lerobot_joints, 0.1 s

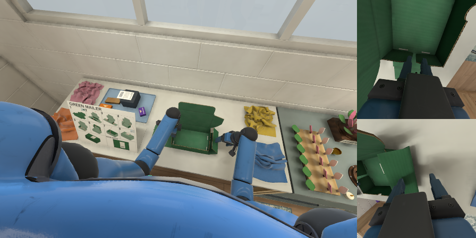R joints 5 -1 98 19 -91 -5, 455 -179 90, 12 31 -94, 4 -95 -31, 67. L joints -13 5 91 0 -98 -76, 448 130 78, -3 0 -100, -100 -3 3, 26. Torso joints 756. Base. Head 13 60. Camera 92 14 905, 49 12 -86, 23 -97 0
{"right_j1.pos": 5.3, "right_j2.pos": -0.9, "right_j3.pos": 98.0, "right_j4.pos": 18.6, "right_j5.pos": -91.4, "right_j6.pos": -4.9, "right_grip.pos": 71, "left_j1.pos": -12.8, "left_j2.pos": 4.8, "left_j3.pos": 91.5, "left_j4.pos": 0.3, "left_j5.pos": -98.4, "left_j6.pos": -75.6, "left_grip.pos": 28, "t1.pos": 756.0, "forward.pos": 0.0, "left.pos": 0.0, "turn_left.pos": 0.0, "pan.pos": 13.5, "tilt.pos": 59.9}

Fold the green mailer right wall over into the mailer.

{"right_j1.pos": 1.8, "right_j2.pos": -3.1, "right_j3.pos": 102.2, "right_j4.pos": 20.4, "right_j5.pos": -88.9, "right_j6.pos": -0.7, "right_grip.pos": 73, "left_j1.pos": -12.6, "left_j2.pos": 4.9, "left_j3.pos": 89.7, "left_j4.pos": 0.6, "left_j5.pos": -97.1, "left_j6.pos": -75.7, "left_grip.pos": 31, "t1.pos": 755.3, "forward.pos": 0.0, "left.pos": 0.0, "turn_left.pos": 0.0, "pan.pos": 13.3, "tilt.pos": 59.9}
